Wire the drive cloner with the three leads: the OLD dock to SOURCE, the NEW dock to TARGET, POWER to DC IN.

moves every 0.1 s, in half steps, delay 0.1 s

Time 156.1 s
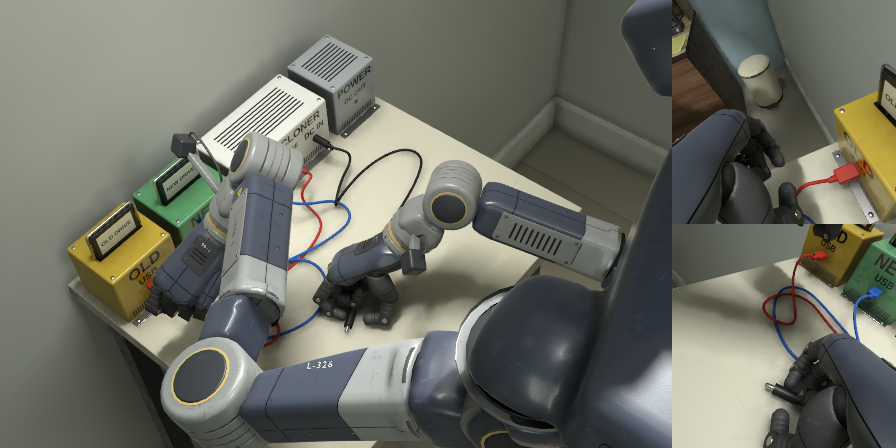C551 R486778428492594467403500523011t517529606i517565608m506544574r490540566l479539559e586754419 L431757428476595520563500578007t518469606i518437607m506457574r490460566l479461559e459706362

hold
hold
hold
hold
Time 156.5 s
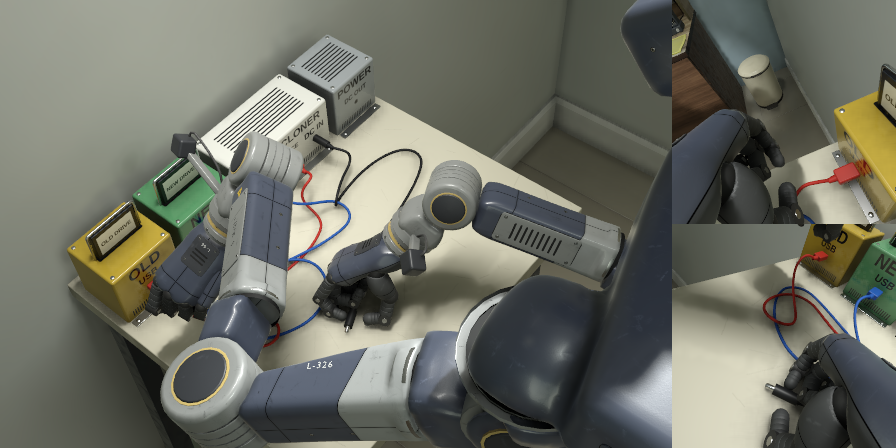C551 R486778428492594467403500523011t517529606i517565608m506544574r490540566l479539559e586754419 L431757428476595520563500578007t518469606i518437607m506457574r490460566l479461559e459706362

hold
R503502500
R503504500t500504500i500496500
R500502500t500505500i500495500
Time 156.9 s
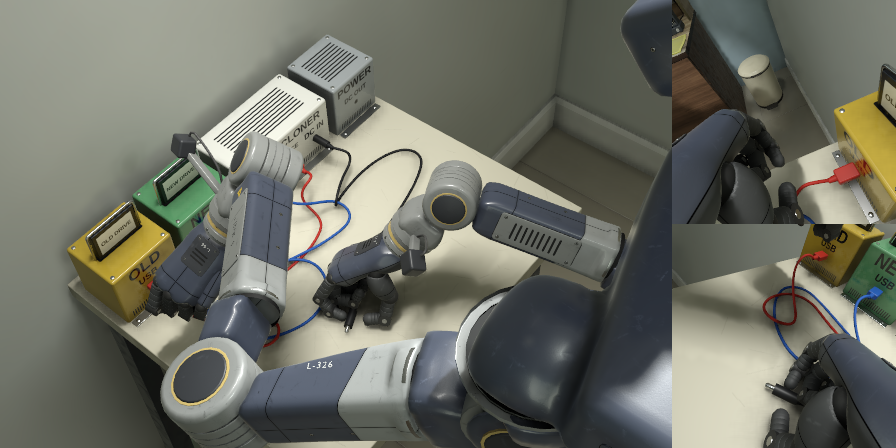C551 R486778428492594467403500523011t517529606i517565608m506544574r490540566l479539559e586754419 L431757428476595520563500578007t518469606i518437607m506457574r490460566l479461559e459706362

R497500500
Ri501495500
Ri501495500
R503500500t500501500i501495500
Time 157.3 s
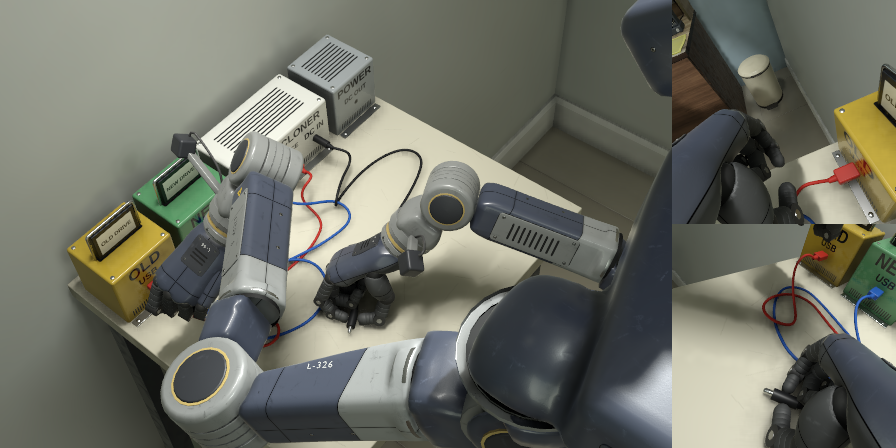C551 R485778429492594467403500523002t517534606i518559608m507544574r490540566l479539559e585754419 L431757428476595520563500578007t518469606i518437607m506457574r490460566l479461559e459706362

Rt500502500
Rt500501499i500498499
R503498500t501504498i501495497m500500497r500500497l500500498
R503494500l501500497
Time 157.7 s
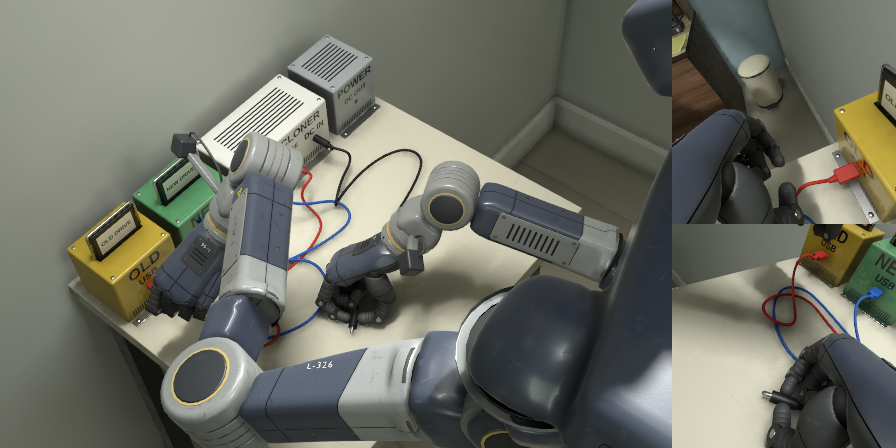C551 R485778429492594467403500523001t517534606i519557608m507544573r490540565l479539559e586754419 L431757428476595520563500578007t518469606i518437607m506457574r490460566l479461559e459706362

R502486499m500500497r500500497
R502476499i500496498m500500497r500500497l501501498
R502466499t500502499i500497499m500500497r500500497l500500498
R502462499m500500497l500501498
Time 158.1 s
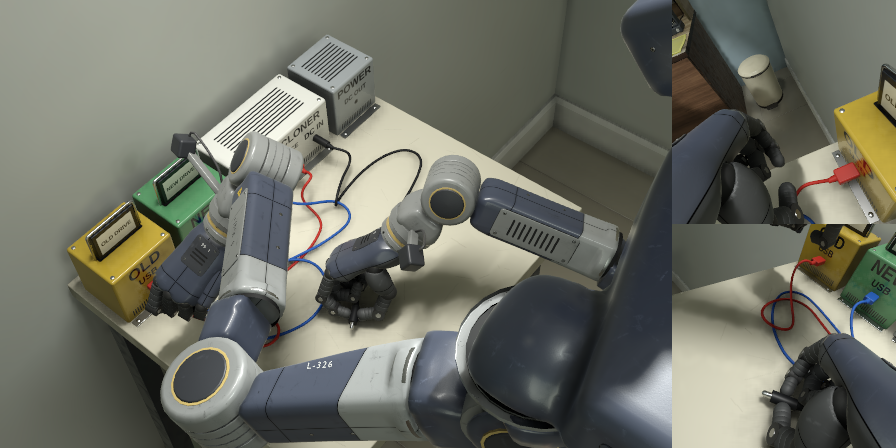C551 R485775429492594467403500523001t518534606i519556608m507544570r490540562l479540556e585754419 L431757428476595520563500578007t518469606i518437607m506457574r490460566l479461559e459706362

R502468499r500501499
R503480500
R501488502
hold
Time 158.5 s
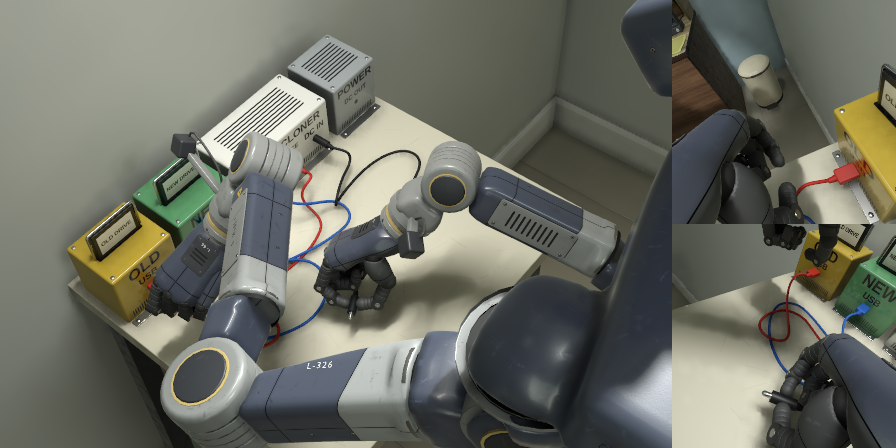C551 R485769429492594467403500523001t518534606i519556608m507544567r490541560l479540554e582753418 L431757428476595520563500578007t518469606i518437607m506457574r490460566l479461559e459706362

hold
hold
R503498500500506500500t500504498i501495497 Lt500502500i500498500
R504496502500514500500m500500498r499501498l500501499
R505494503500524500500t500505498i501494497m500500497l500501498
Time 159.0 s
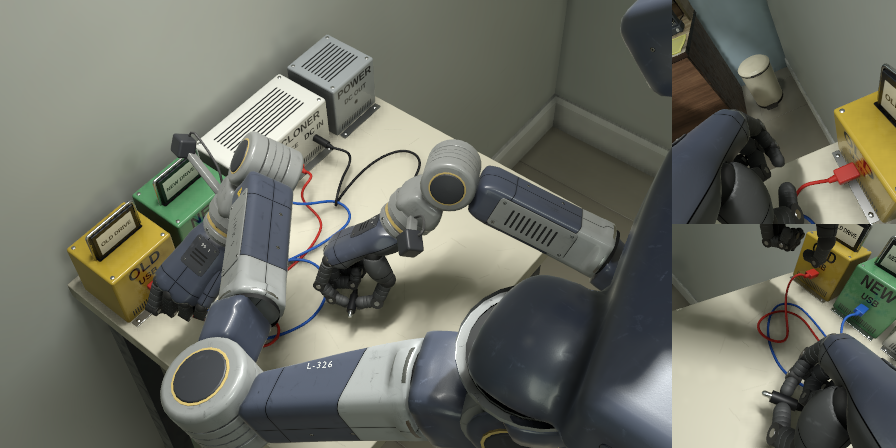C551 R485769429491594467404500526001t518534606i519556608m507544567r490541560l479540554e582754418 L431757428476595520563500578009t518470606i518436608m506457574r490460566l479461559e459706362

R507494505500536500500r500501497
R508492509500544500500m500501498l500500498
R507492512499548498500
R509492514499550498500t501506497m500501498r500501498 L503498500503502497500
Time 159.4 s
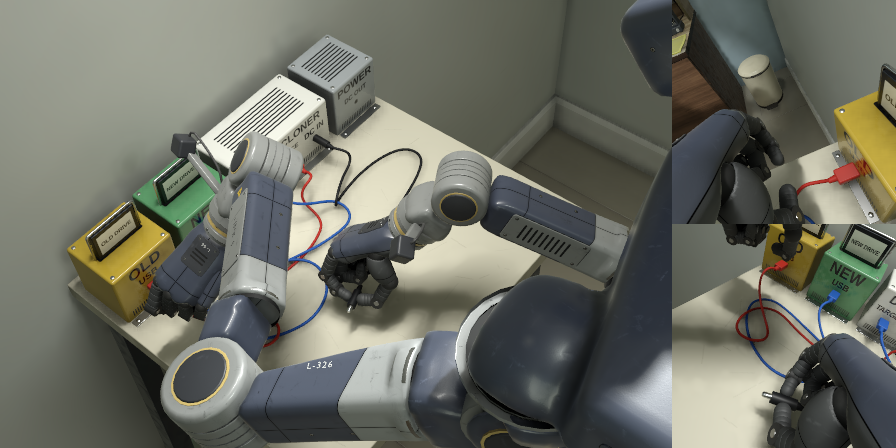C551 R486768430484594470412501548001t517534606i519555608m507544564r490542557l478541552e586754418 L431757428476595520563500578010t518471606i518435608m506457574r490460566l479461559e459706362

R509494516500552497500i501494497 L504498502505502493500
R508494519497550497500 L508496504508502488500
R510494521497548497500e485496479 L515496506514504483500
R511494525497548497500 L523494512519506476500
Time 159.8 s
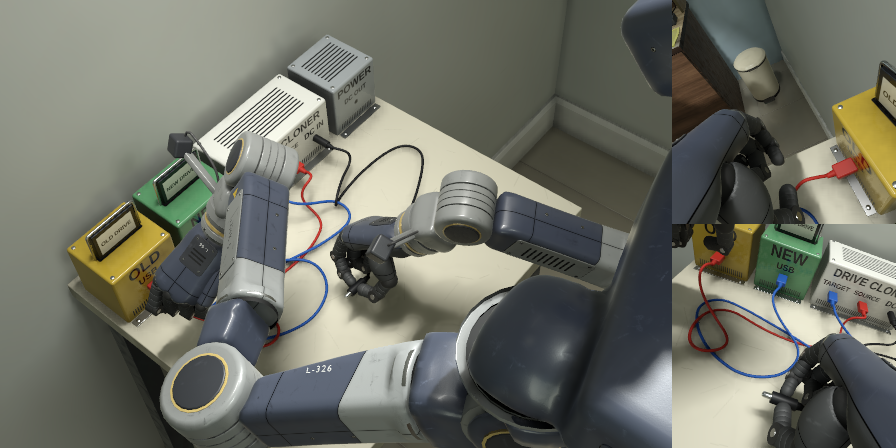C551 R487766435474594477440503580001t517535606i519555608m507545562r490543556l478541551e585754416 L433756429483595525564491576010t518471606i518435608m506457574r490460566l479461559e458707359

R512494529496550498500 L534492519522506471500
R513494534495552497500t501507497i501493496 L545492525524506469500e503514485
R514494538492550496500 L555492532524508469500e505516490
R515494545490550498500 L565490537524508467500e509520498
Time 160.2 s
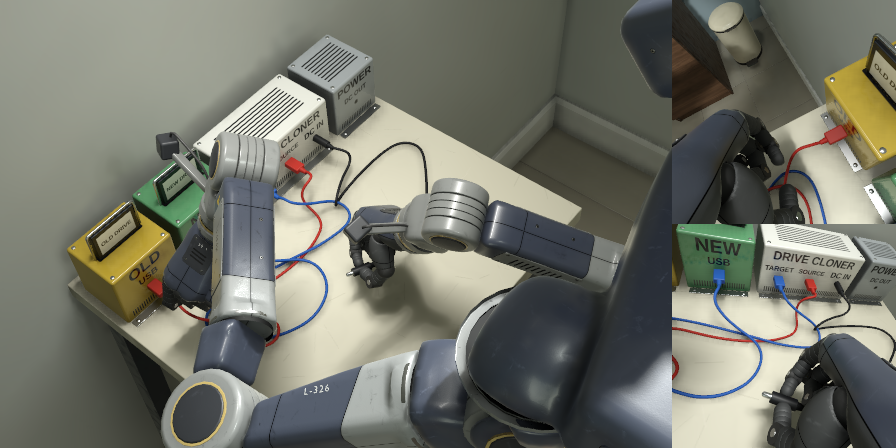C551 R489765442469594485474507596001t517535606i519555608m507545562r490543556l478541551e580752411 L441755434505591541563465570010t518471606i518435608m506457574r490460566l479461559e459710356

R516494550490550498500 L573488543524508467500e513524502
R517494554489548499500 L574488545524506469500e515526508
R519496560487548500500 L574488545522506471500e516528510
R521498569484548500500 L572490542521506472500e515526511
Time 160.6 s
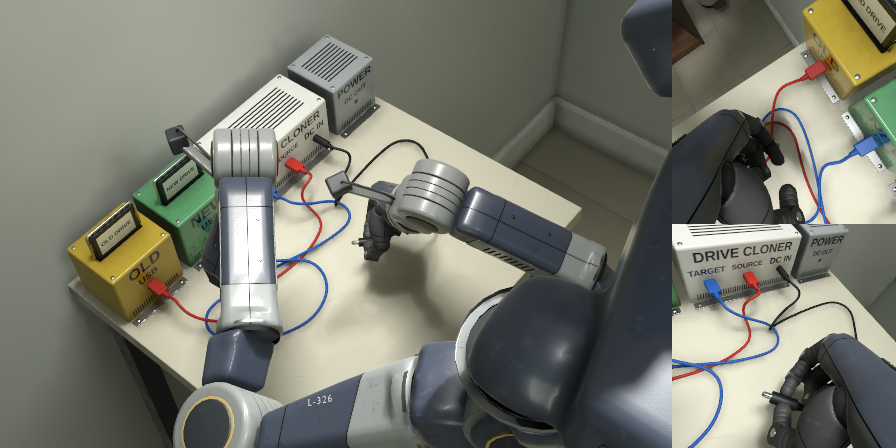C551 R491764452466593488506515599001t517535606i519555608m507545562r490543556l478541551e574750408 L455752443525580554556442559010t518471606i518435608m506457574r490460566l479461559e461714357

R522498576481548503500 L572490542522506474500e517526511
R521498584477546507500 L572490542522506474500e519526513
R524500590474542509500 L572490542521506472500e520528512
R523502593473538512500 L573492543522508471500e523530512
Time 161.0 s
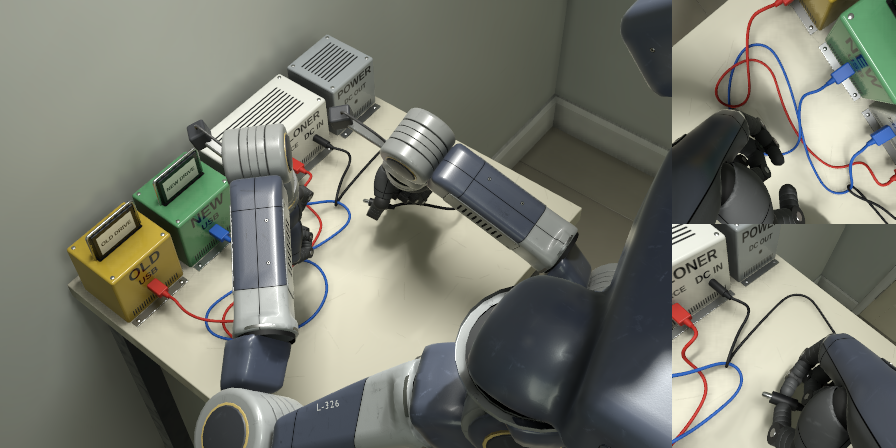C551 R496764471458590487543532584001t517535606i519555608m507545562r490543556l478541551e558743409 L473749454545561565542421544010t518471606i518435608m506457574r490460566l479461559e466722360

R522504594472532516500t501508497 L570492543524508469500e526532509
R520506595470524517500t502509496i502491495 L563492538524506469500e528534505
R519508597470518520500t501510495i502490494 L554496530522506471500e528534502
R514512591474512519500t501511495i502489494 L545498525522508471500e527532498
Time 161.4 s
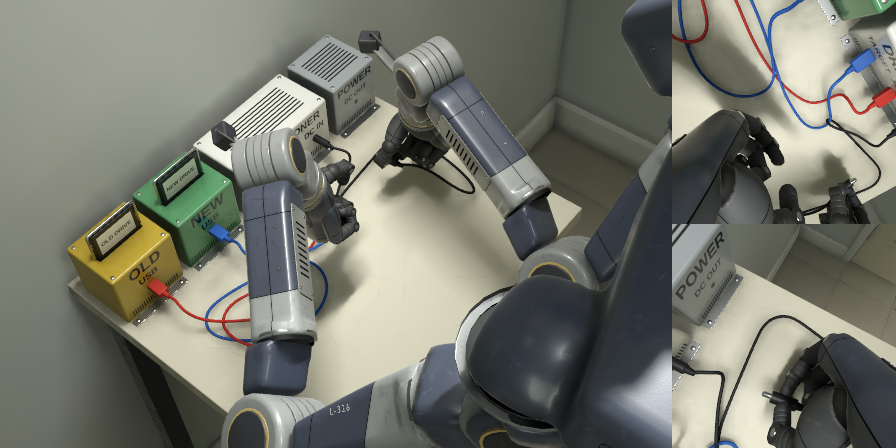C551 R499765491445581478555554564000t518535606i519555608m507545562r490543556l478541551e545736421 L488747463560537571524407528010t518471606i518435608m506457574r490460566l479461559e472729361

R506516581482508513500 L535498520521506472500
R500516565491504508500 L526498515519504476500
R497514549t502511494 L519498510517504480500
R496510529500500503500 L511500504511504485500
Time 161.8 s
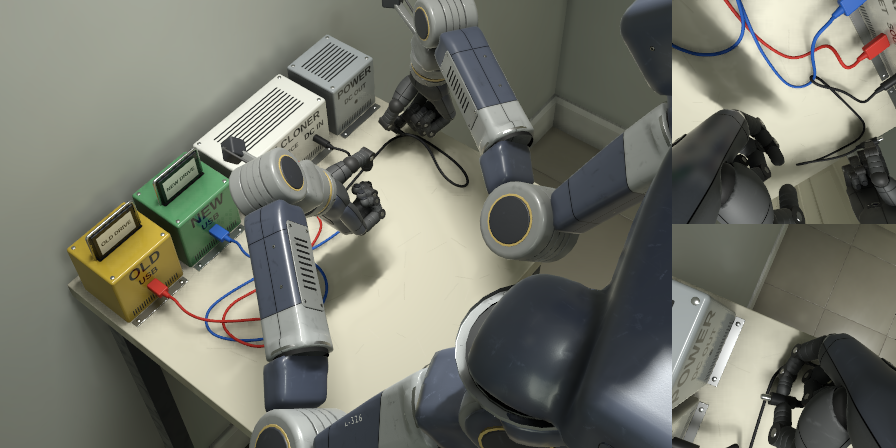C551 R500768508437572472552567553000t516535607i523554608m507545562r490543556l478541551e540731434 L495746467568513572506401513010t518471606i518435608m506457574r490460566l479461559e478735360

R496506517t503510495i498492495 L506500500508502491500
Rt503506497i497495497l500501499
R500500500502500499500t503505497i498496497
hold
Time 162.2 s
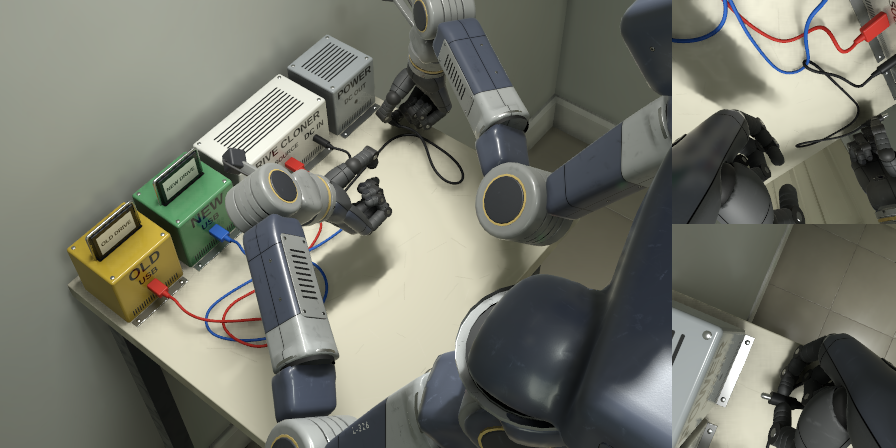C551 R499770511436572471552567553000t517535607i520555608m507545562r490543556l478542551e540730437 L496746468569506572500400508010t518471606i518435608m506457574r490460566l479461559e479736360

hold
hold
hold
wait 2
R496498501t500506497i500494497
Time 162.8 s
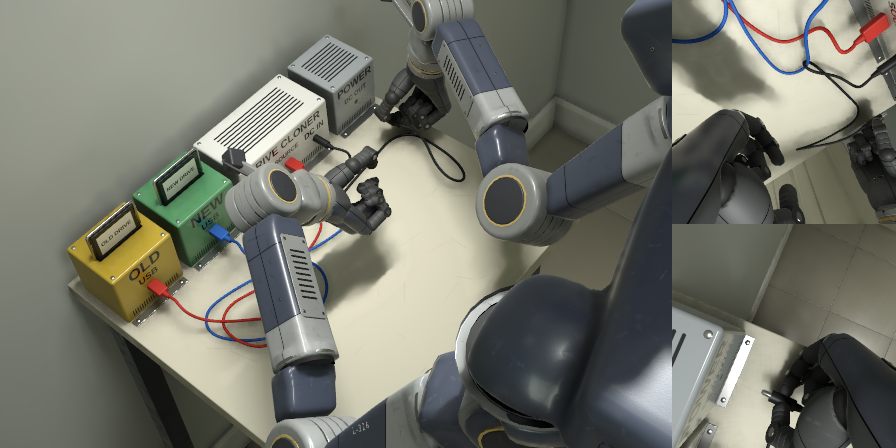C551 R499770511437572472552567554001t519534606i519555608m507545562r490543556l478542550e540730436 L496746468569506572500400508010t518471606i518435608m506457574r490460566l479461559e479736360

R491498505t500507497
R486498512501498502500
R481498518500496503500
R477498519500496503500
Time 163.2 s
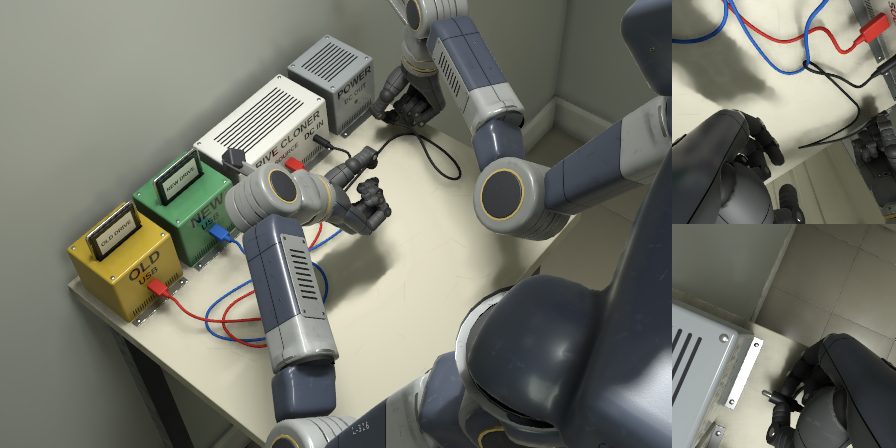C551 R496769513437572471551567554001t518535606i519555608m507545562r490543556l478542550e539729438 L496746468569506572500400508010t518471606i518435608m506457574r490460566l479461559e479736360

R479498518501496502500
R483498514
R489498512
R491498508
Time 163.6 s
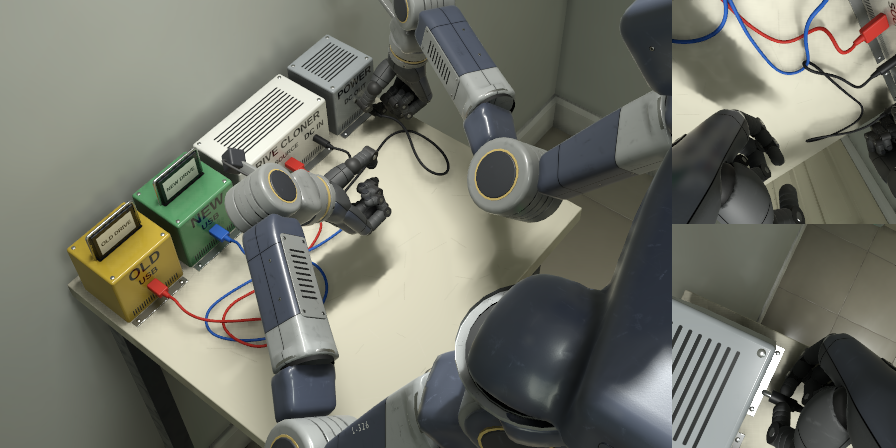C551 R492770517437571470549567556001t518535606i519555608m507545562r490543556l478542550e538726443 L496746468569506572500400508010t518471606i518435608m506457574r490460566l479461559e479736360

R492498506
R495498504
R497498503i501493496
Rt502509496i502492495
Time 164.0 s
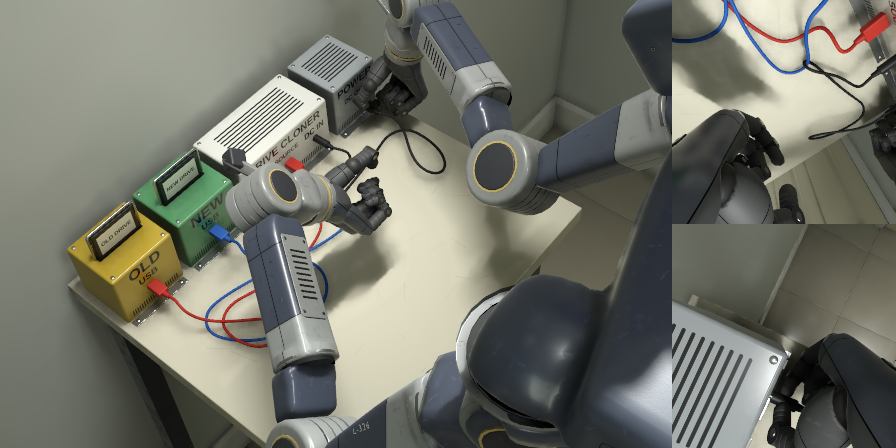C551 R490769518437571470549567555001t517535606i519555608m507545562r490543556l478542550e537724445 L496746468569506572500400508010t518471606i518435608m506457574r490460566l479461559e479736360

Rt502510495i502491494
R497498500t502511494i502489493
Rt502513494i502488493
Rt503516491i502485490l501500501
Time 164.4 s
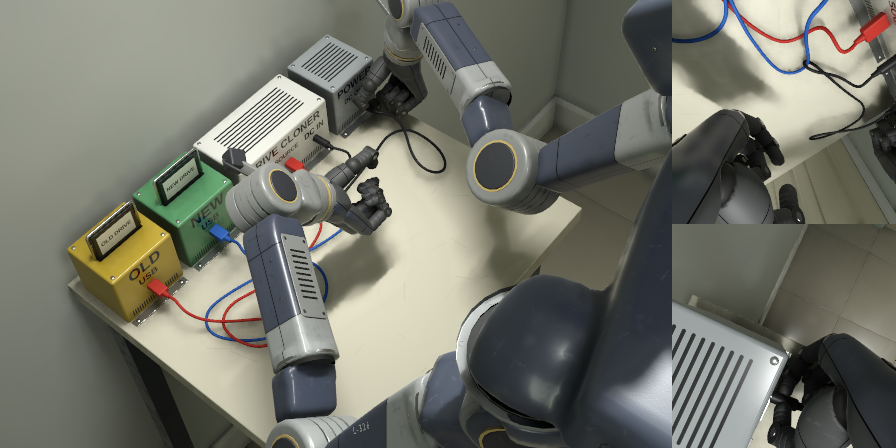C551 R490770518437571470549567555000t518535606i521555608m507545562r490543556l478542550e537724445 L496746468569506572500400508010t518471606i518435608m506457574r490460566l479461559e479736360

Rt504521487i502480485
R496496498t505522486
R496498501i504479485
R494498502t504522486i505479484
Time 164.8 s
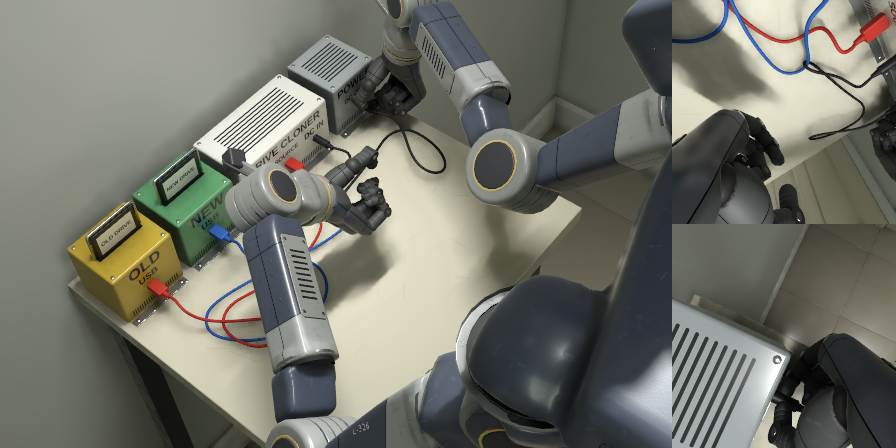C551 R490769518437571470549567556000t517536606i519555608m507545562r490543556l478542551e537724445 L496746468569506572500400508010t518471606i518435608m506457574r490460566l479461559e479736360

R492498506
R489498509
R488498510
R486498512
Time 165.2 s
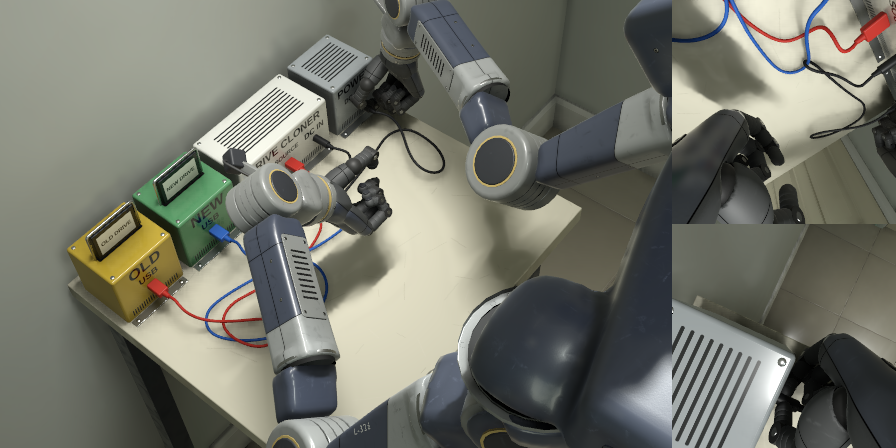C551 R489769519437571470549567556000t517536606i519555608m507545562r490543556l478542551e537723446 L496746468569506572500400508010t518471606i518435608m506457574r490460566l479461559e479736360

R488498507
R486498509
hold
hold
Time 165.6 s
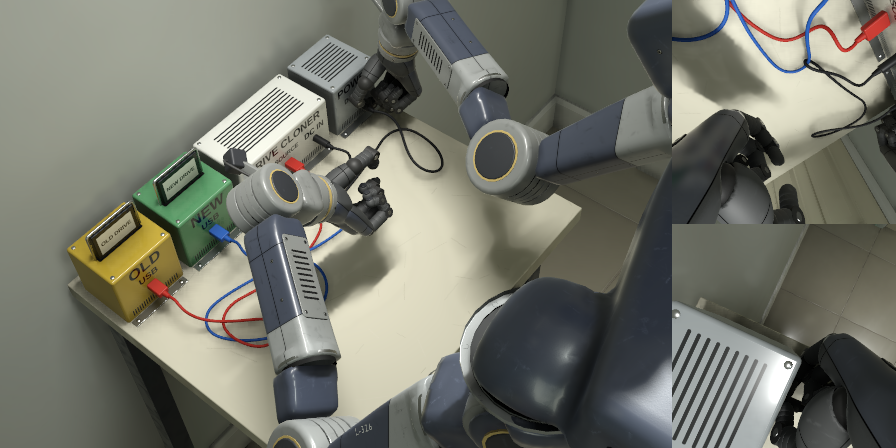C551 R488769520437572470550567555000t515536606i519555608m507545562r490543556l478542551e537723447 L497746467569506572501400508010t518471606i518435608m506457574r490460566l479461559e479736360

hold
R500498500 L502494493
R506496492t504517491i504483489 L506486482
R508496491500498500500t501506497i501494497 L510476465
R506496492t499499500i500501500 L517466452
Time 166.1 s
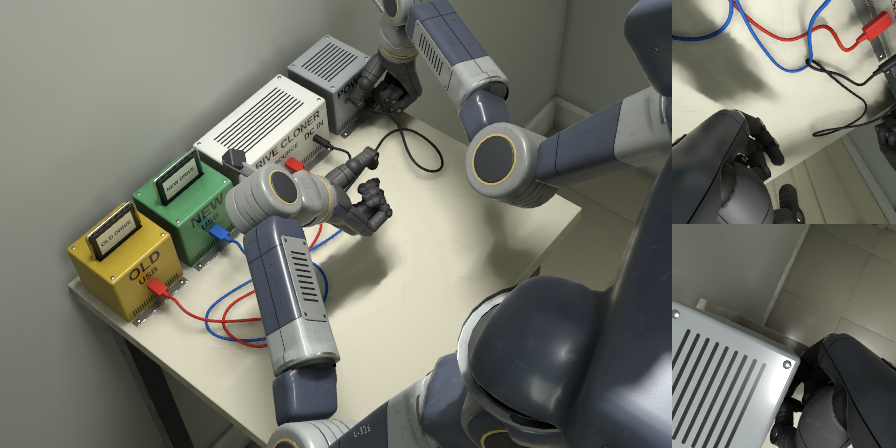C551 R489769519436571471549567556000t516536606i519555608m507545562r490543556l478542551e537723446 L496744466569506572500400508010t518471606i518435608m506457574r490460566l479461559e479737358

R510492494t499498500i500502500 L520462446
R516486497t499497499i500503499 L519462448
R528472500t499495500i499503499 L515470459e498500479
R543460501t500496500i499505499m500499504r500499502l500499501 L509482474e496498485
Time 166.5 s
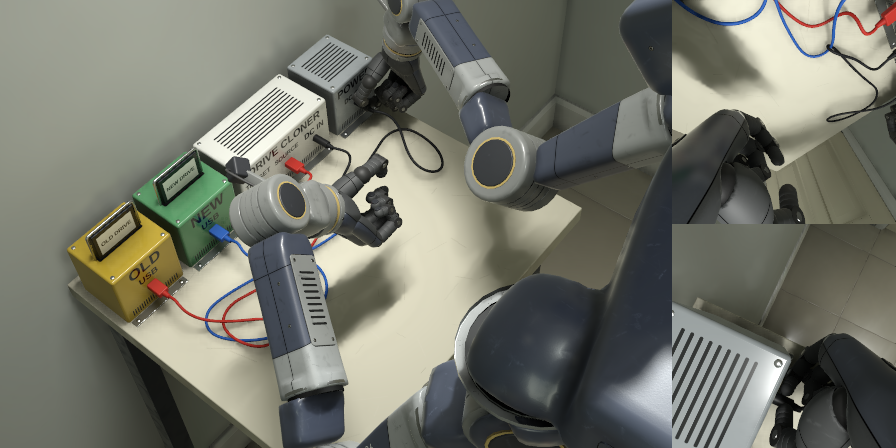C551 R490768519437571470549567556003t515534606i518558609m507545562r490543556l478542551e537724445 L500737456569506572501400508010t518471606i518435608m506457574r490460566l479461559e481739352

R558446491t501489501i499512500m500499506r500498506l501498505e495496491 L504492489e499498496
R564434477t501490502i498512500r500499505l500499503
R560430468t501493501i499509500m500500506r500499503l500498505
R552434462t501498500m500500505r500500502l500499504
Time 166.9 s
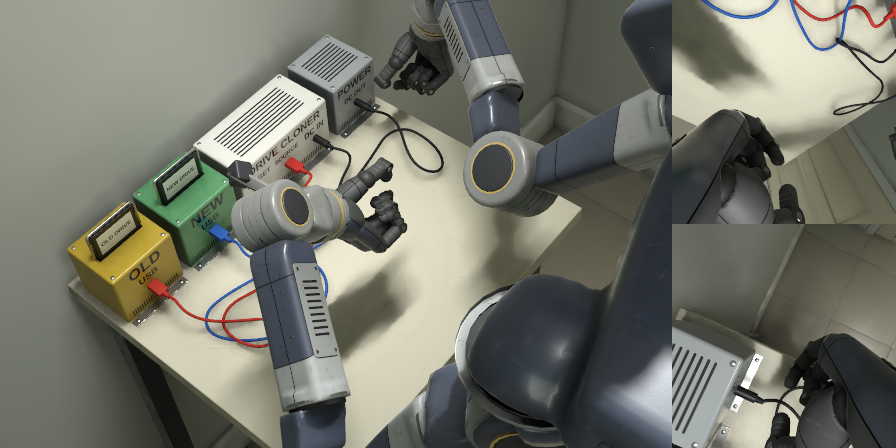C551 R502756517437571470549567556018t516524607i517569608m507544568r490541561l479540555e536724443 L501735452569506572500400508010t518471606i518435608m506457574r490460566l479461559e481739350

R538448468m500499505
R524466479r500500502 L502498499
R512482490r500500502l500500501
hold
